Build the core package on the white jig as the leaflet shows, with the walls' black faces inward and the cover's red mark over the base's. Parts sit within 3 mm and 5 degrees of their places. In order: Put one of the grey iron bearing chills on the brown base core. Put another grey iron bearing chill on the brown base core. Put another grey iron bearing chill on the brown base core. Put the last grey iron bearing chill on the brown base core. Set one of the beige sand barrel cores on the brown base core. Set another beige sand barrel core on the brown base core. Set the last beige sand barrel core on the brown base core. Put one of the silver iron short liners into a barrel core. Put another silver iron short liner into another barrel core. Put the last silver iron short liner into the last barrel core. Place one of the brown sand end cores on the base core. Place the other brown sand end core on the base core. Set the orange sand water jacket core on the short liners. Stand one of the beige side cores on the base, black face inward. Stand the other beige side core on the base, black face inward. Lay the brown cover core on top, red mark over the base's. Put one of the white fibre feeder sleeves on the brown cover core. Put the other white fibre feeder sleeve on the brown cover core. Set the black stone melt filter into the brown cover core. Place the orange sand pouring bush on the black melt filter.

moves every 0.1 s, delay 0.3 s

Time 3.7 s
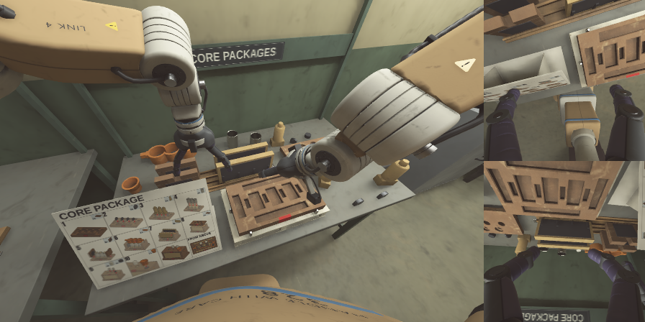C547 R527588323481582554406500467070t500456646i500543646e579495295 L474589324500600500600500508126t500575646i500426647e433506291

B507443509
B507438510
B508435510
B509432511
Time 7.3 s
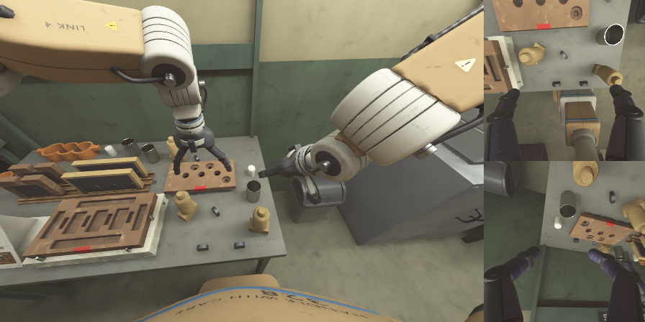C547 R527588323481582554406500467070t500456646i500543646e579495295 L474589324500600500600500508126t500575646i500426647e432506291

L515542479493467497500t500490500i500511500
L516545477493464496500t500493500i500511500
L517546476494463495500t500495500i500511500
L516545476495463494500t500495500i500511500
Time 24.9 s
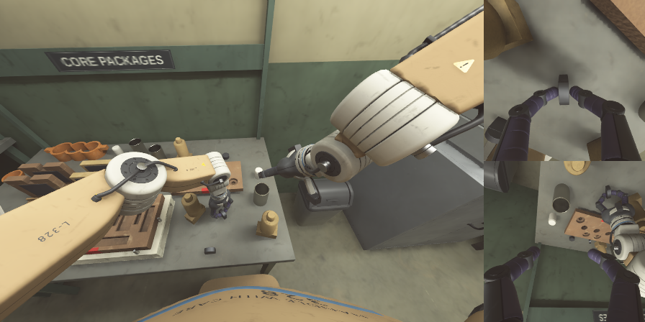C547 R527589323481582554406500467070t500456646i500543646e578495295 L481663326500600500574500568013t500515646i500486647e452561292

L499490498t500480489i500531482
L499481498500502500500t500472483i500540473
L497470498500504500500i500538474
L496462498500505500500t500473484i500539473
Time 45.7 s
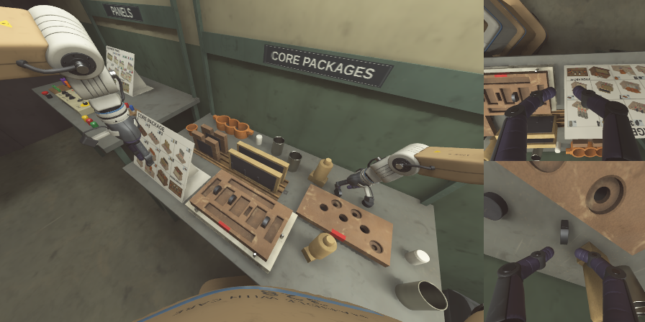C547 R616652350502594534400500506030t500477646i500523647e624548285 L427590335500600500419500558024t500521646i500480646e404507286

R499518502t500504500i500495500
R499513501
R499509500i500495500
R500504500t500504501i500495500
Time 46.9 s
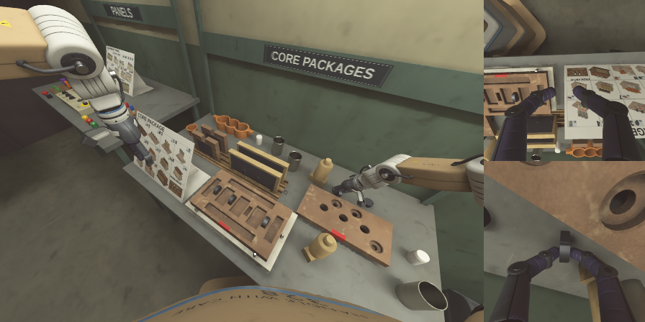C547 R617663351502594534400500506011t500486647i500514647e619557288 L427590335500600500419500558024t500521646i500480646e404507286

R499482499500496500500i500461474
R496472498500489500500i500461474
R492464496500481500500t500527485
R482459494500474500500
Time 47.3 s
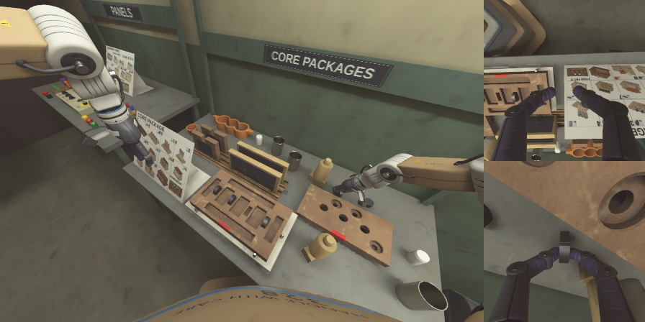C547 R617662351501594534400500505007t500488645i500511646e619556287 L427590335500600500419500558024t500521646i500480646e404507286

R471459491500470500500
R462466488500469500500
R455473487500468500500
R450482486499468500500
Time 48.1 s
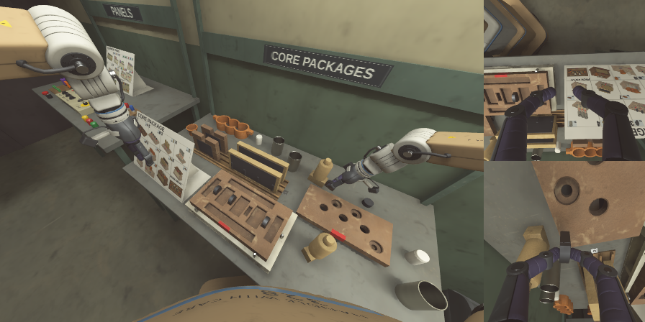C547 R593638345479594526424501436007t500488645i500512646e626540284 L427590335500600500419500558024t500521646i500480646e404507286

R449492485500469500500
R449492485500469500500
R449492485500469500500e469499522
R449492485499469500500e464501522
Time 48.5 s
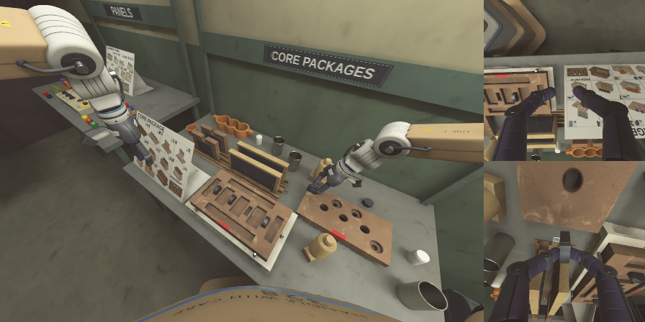C547 R571636338469594513461500408007t500488645i500512646e620538290 L427590335500600500419500558024t500521646i500480646e404507286

R449493485499469500500e459499523
R448493485500468501500e455496522
R448492485500468501500
R448492484500469500500
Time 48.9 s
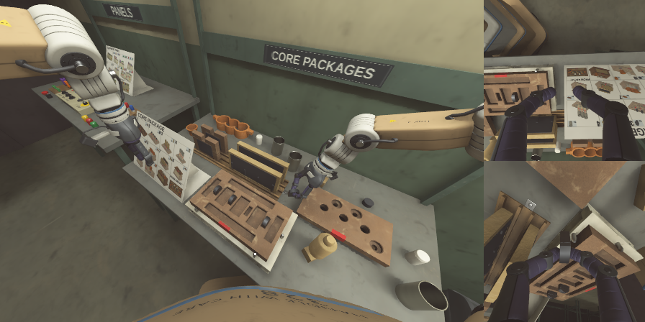C547 R550633332466594498505500400007t500488645i500512646e608537299 L427590335500600500419500558024t500521646i500480646e404507286

R448493484500469500500
R450496485500470501500
R451501486500470501500
R462510488501477500500
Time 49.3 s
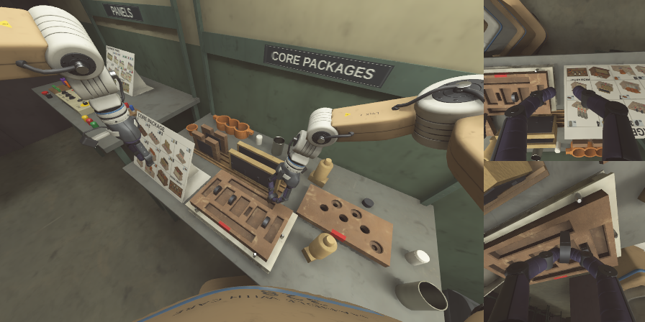C547 R528631326471594483549499413007t500488645i500512646e588535307 L427590335500600500419500558024t500521646i500480646e404507286

R474516491501484500500
R488512495500492501500
hold
R502499499501500500500
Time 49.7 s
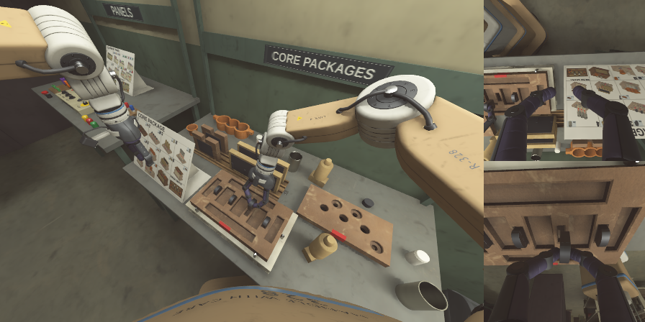C547 R510634321479594473578499438007t500488645i500512646e565536309 L427590335500600500419500558024t500521646i500480646e405507286

hold
hold
hold
hold
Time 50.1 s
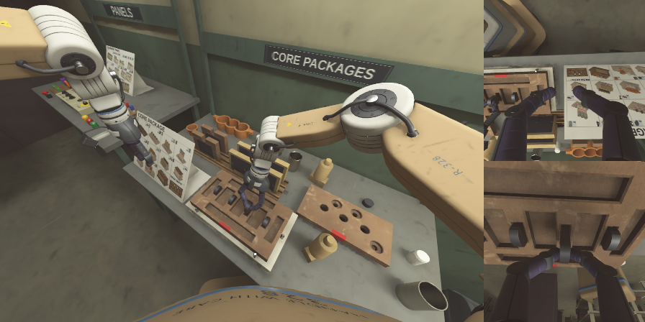C547 R508636320480594472581500442007t500488645i500512646e559539308 L427590335500600500419500558024t500521646i500480646e405507286

R502499499
R504499499
hold
hold
hold
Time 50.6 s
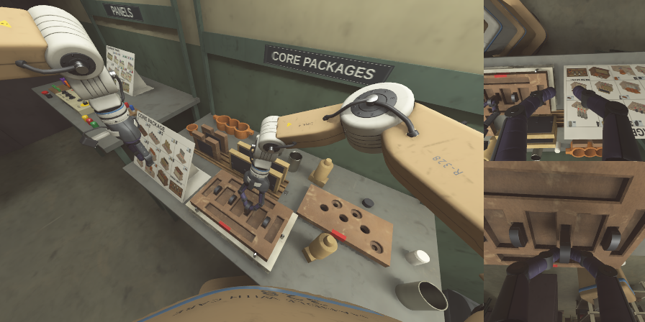C547 R508637320480594472581500442007t500488645i500512646e559538308 L427590335500600500419500558024t500521646i500480646e405507286

R499505498499500499500
R498510498498500498500t500526486i500460473
R499511498
R500510499500500499500
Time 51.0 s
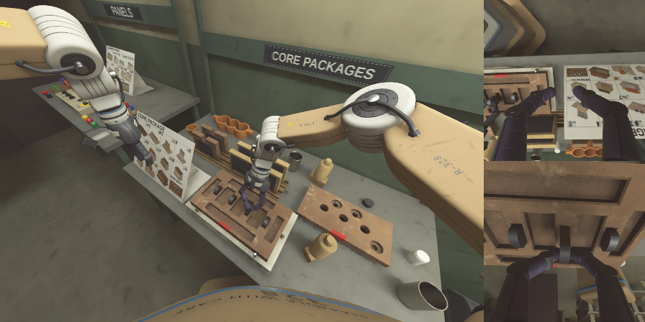C547 R509637321480594472581500442007t500488645i500512646e559538308 L427590335500600500419500558024t500521646i500480646e404507286

R501509498
R501507498
R501504499
R501500499
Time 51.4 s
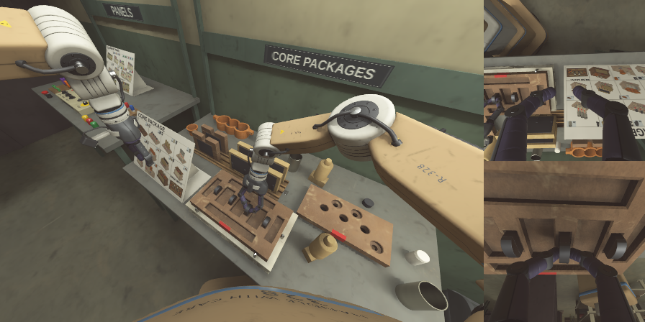C547 R508642320483594470581497442007t500488645i500511646e555543307 L427590335500600500419500558024t500521646i500480646e405507286

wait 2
R501500499t500514494i500478489
Rt500499500i500499500
Rt500498500i500502500
R501501498t500496500i500503500
Rt500494500i500506500
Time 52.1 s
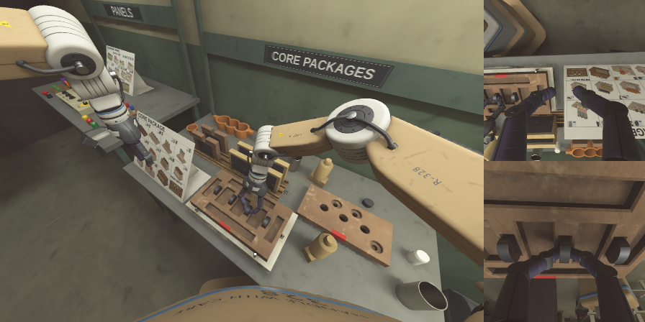C547 R508644320482594471581497442007t500488645i500512646e554545307 L427590335500600500419500558024t500521646i500480646e405507286

R502500498t500493500i500508500
Rt500496501i500509501
R502497498i500508502
R501483498i500503501
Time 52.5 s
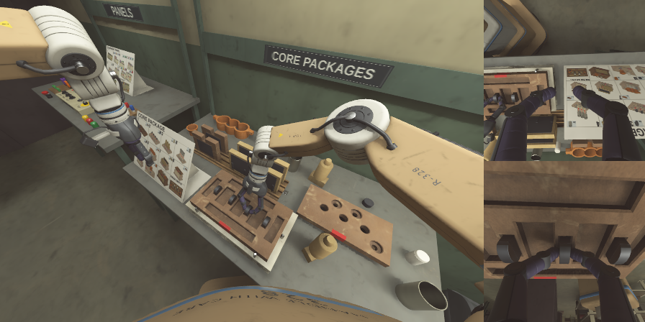C547 R508644321483594471581497442013t500484645i500514646e554545307 L427590335500600500419500558024t500521646i500480646e405507286

R504468499502500498500t500493500i500506500
R518462506508501494500t500489500i500509500e515468503
R533464515514501490500i500508500e521465503
R547474522517502488500
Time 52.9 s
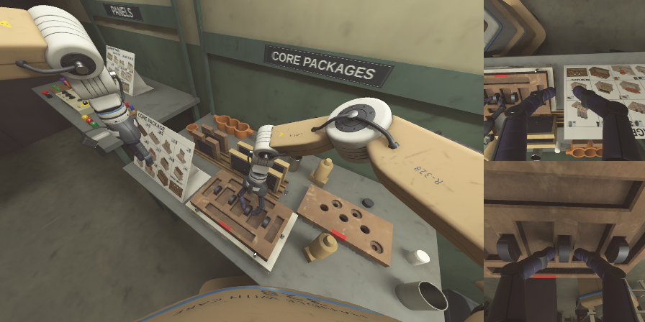C547 R508642320482594471581497442027t500479646i500522647e555543307 L427590335500600500419500558024t500521646i500480646e405507286

R553485526518502487500
R557491529518502486500e518486499
R557494529518502486500e516495500
R558495529519503485500e516498500
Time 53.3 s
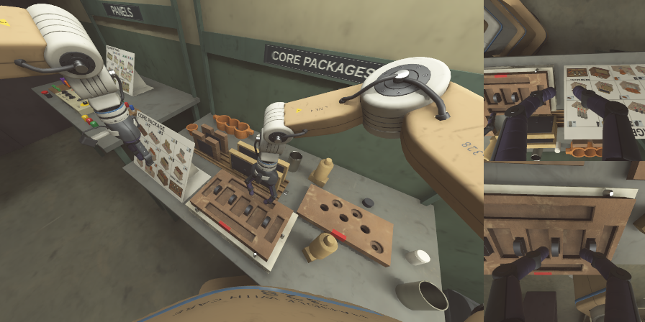C547 R520628327493599488580498440045t500469646i500530647e564529308 L427589335500600500419500558024t500521646i500480646e405506286

R558495529519503485500e519507501
R557496529518502485500e518512501
R557497528518502485500e513511501
R557496529518502484500
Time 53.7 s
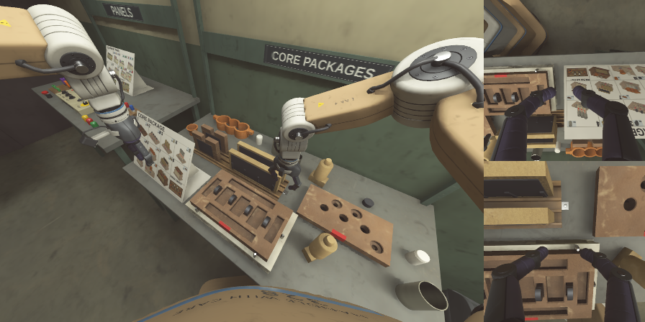C547 R544626340513598514577499436046t500468646i500531647e573524308 L427590335500600500419500558024t500521646i500480646e404507286

R556495529518503484500e507513501
R555497529518503484500e509521501
R554497528517502485500e514526501
R546497523514501488500e514522500
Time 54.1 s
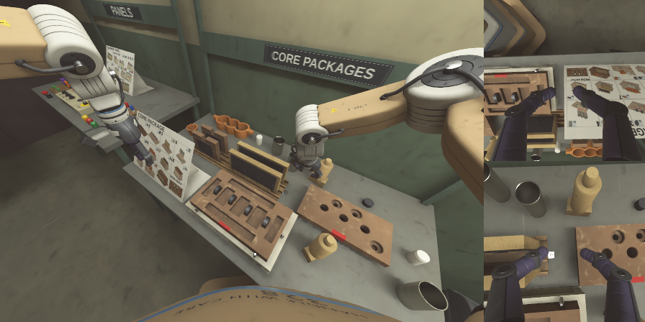C547 R565624351531589534575499434046t500468646i500531647e579527308 L427590335500600500419500558024t500521646i500480646e404506286

R536498517510501492500e515519498
R521498509e510511498
R508499502502500498500e503506500
hold
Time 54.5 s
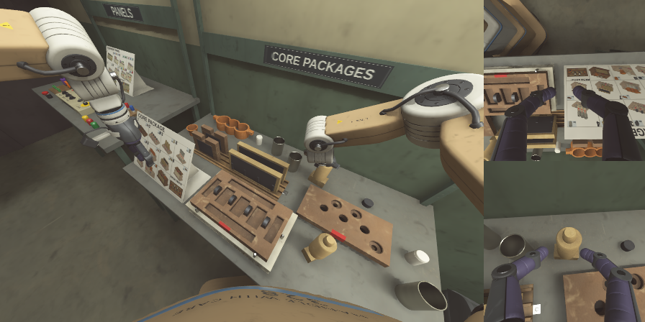C547 R590623365550569552572499431046t500468646i500531647e585536308 L427590335500600500419500558024t500521646i500480646e404507286

hold
hold
hold
hold
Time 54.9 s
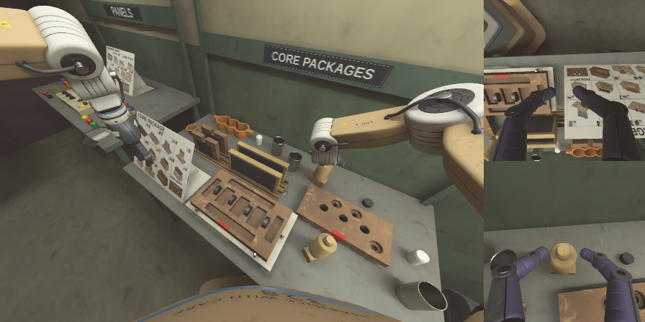C547 R595623368553564555572500431046t500468646i500531647e588538307 L427590335500600500419500558024t500521646i500480646e404507286

R499499498
hold
R499498498
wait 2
R503508502e501511500
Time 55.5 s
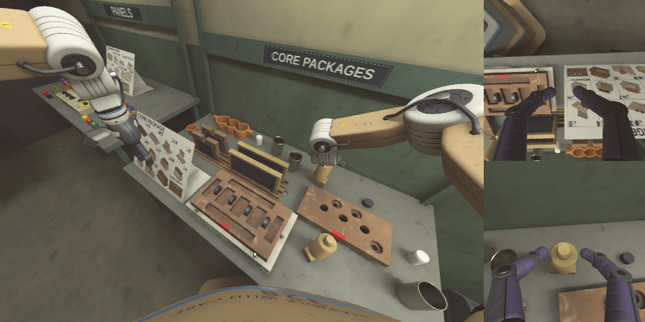C547 R595623367553564555572500431046t500468646i500531647e588539307 L427590335500600500419500558024t500521646i500480646e404507286

R506516506e501519499
R507519506e503523498
R506517505t500505500i500495500e504522497
R505513503501500501500
R504508502t500505500i500495500
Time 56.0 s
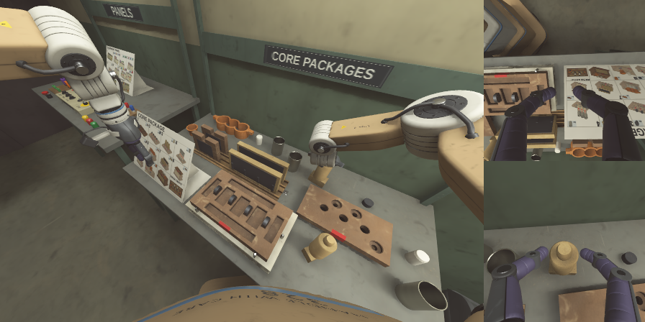C547 R596626369553564555572499431046t500468646i500531647e588542307 L427590335500600500419500558024t500521646i500480646e404507286

R502504500t500505500i500495500
R500501500t500505500i500495500
Rt500505500i500495500
Rt500505500i500495500
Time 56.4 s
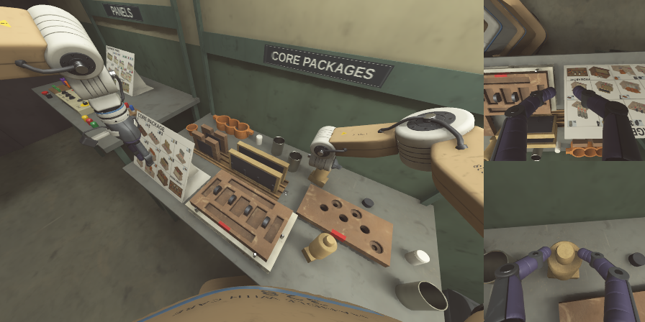C547 R598632371553564555572500430037t500473646i500526647e590548306 L427590335500600500419500558024t500521646i500480646e404507286

Rt500505500i500500499
Rt500505498i500492497
Rt500516493i500475490
Rt500525487i500461480
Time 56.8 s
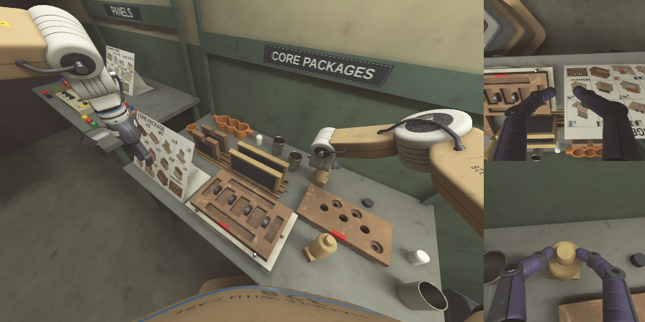C547 R598633371553564555572500430027t500479646i500523647e590549306 L427590335500600500419500558024t500521646i500480646e404507286

R500498498t500528485i500458476
hold
R500495498i500459477
R500492498500499500500t500527486
R499483498500497499500
R498473497500494499500
R494461495500491500500
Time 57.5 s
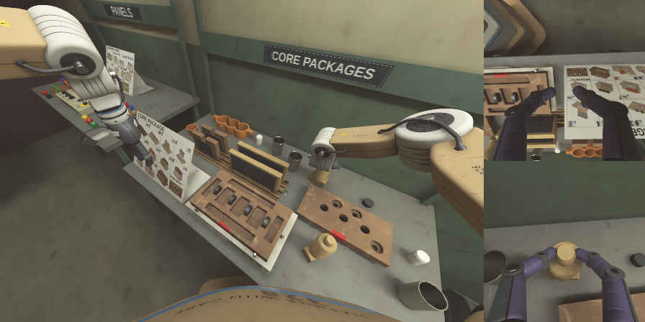C547 R598633371553565555572500431023t500482645i500521646e590548306 L427590335500600500419500558024t500521646i500480646e404507286

R490452494501488500500e528473491 Le504503503
R484449493501485500500
R478449491500482500500
R470452489500482500500
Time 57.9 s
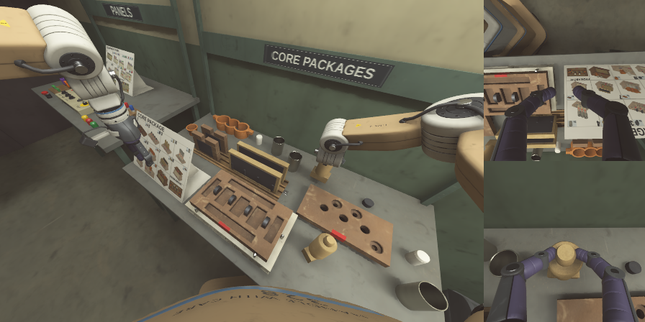C547 R596622370547564560579500438023t500482645i500521646e595541304 L427590334500600500419500558024t500521646i500480646e404506285

R463457487500482500500
R455463485500481500500e497475497
R451470483500481499500e491478500
R449477482500482499500e488483502
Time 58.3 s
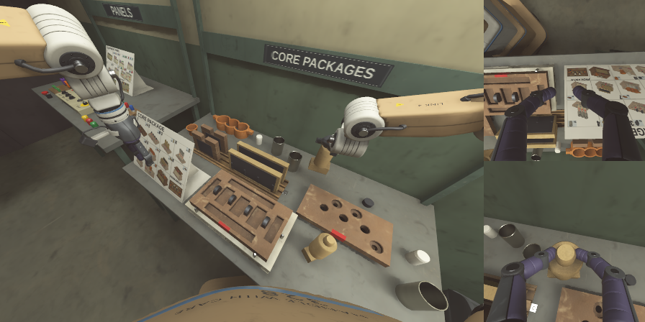C547 R586602367530564570592501460023t500482645i500521646e606529299 L427589335500600500419500558024t500521646i500480646e404507286

R447482482500482500500e485488504
R446484482500482500500e486490504
R446485482500481500500e484491504
R446486481500481500500e484492504
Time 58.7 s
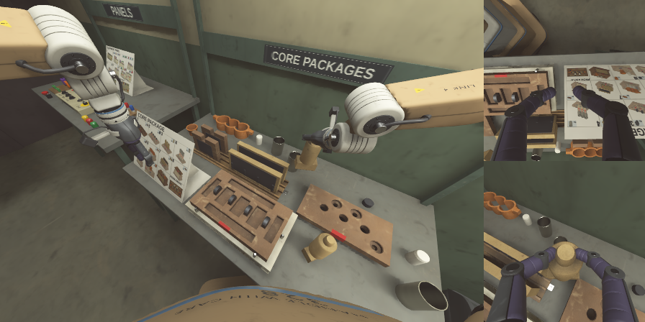C547 R568593362514564576598500482023t500482645i500521646e604520298 L427590335500600500419500558024t500521646i500480646e404507286

R447487481500482500500e485493504
R447486481500482500500e484494504
R447487481500482501500e485497504
R446487482500481501500e485499504
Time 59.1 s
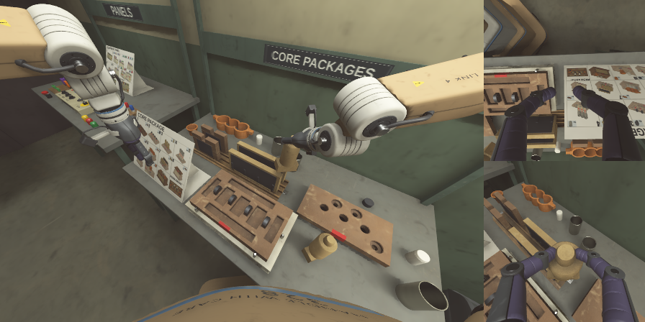C547 R543587354491564576599500512023t500482645i500521646e597516300 L427589335500600500419500558024t500521646i500480646e404507286

R446489482500481500500e484500504
R447492482500481500500e484504505
R448497482500481501500e484509506
R452506483500481501500e487516508
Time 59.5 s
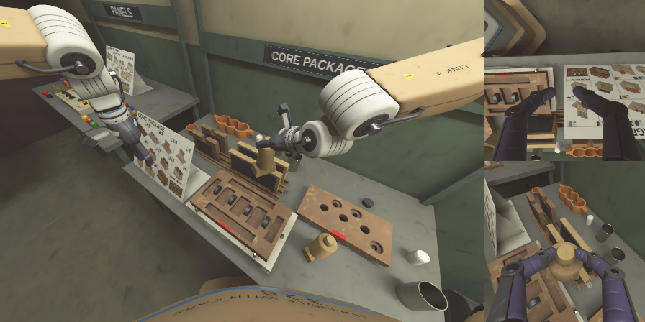C547 R520583347471564571593500538023t500482645i500521646e589513302 L427590335500600500419500558024t500521646i500480646e404507286

R456516484500481501500e489524509
R463526487500482501500
R471534490500483501500
R481537493500486501500
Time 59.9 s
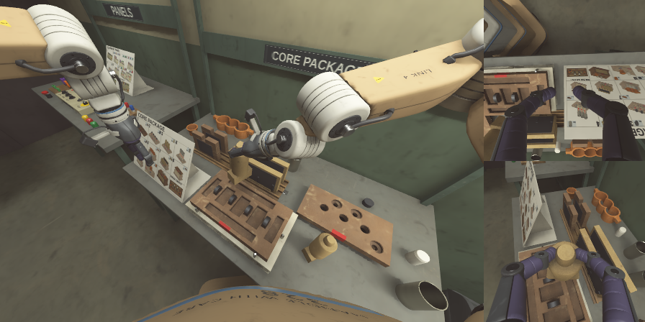C547 R498585341453564561579499561023t500482645i500521646e581516305 L427590335500600500419500558024t500521646i500480646e404507286

R490534495500488501500
R496525497500492501500
R500515498500495501500
hold
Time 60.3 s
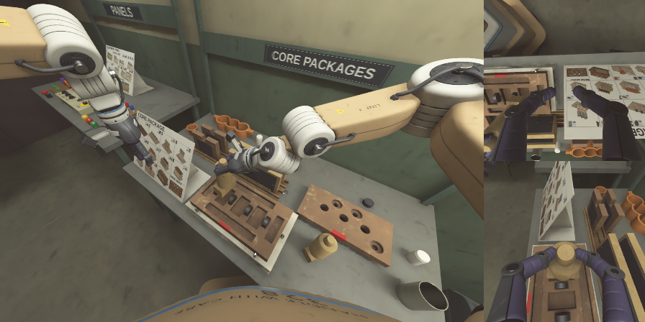C547 R486599337441564549564500577023t500482645i500521646e579529308 L427590335500600500419500558024t500521646i500480646e404507286

R501500499
hold
hold
hold
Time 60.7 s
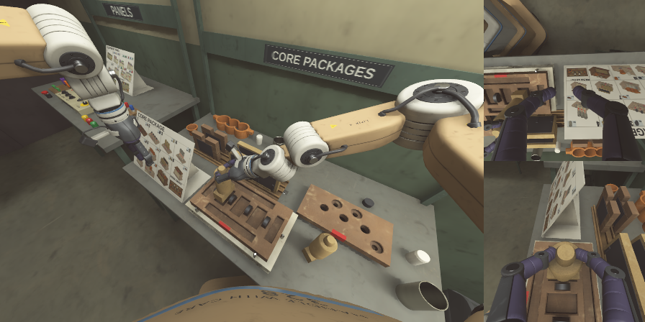C547 R485605337438564545559500581023t500482645i500521646e580537308 L427590335500600500419500558024t500521646i500480646e404507286

hold
R502497498
R503497499
hold
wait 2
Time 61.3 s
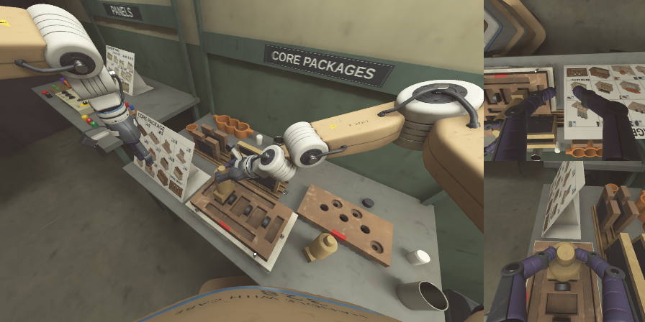C547 R485606337438564545559500581023t500482645i500521646e581537308 L427590335500600500419500558024t500521646i500480646e404507286

R500498498
R500500498
R499504498500501499500
R499507498
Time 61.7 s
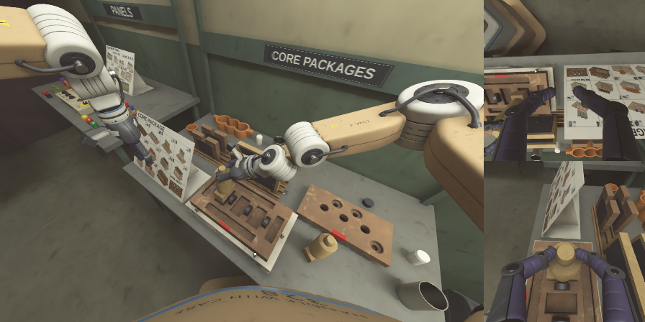C547 R485606337438564545559500581023t500482645i500521646e581537308 L427590335500600500419500558024t500521646i500480646e404507286

R499508498500500499500
R500508498500500499500
R501507498
R501505498
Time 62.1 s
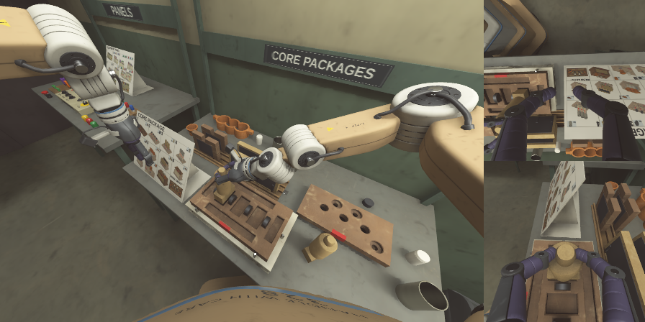C547 R485608337439565545559500580023t500482645i500521646e579538309 L427590335500600500419500558024t500521646i500480646e404507286

R501502499
R501500499
hold
hold
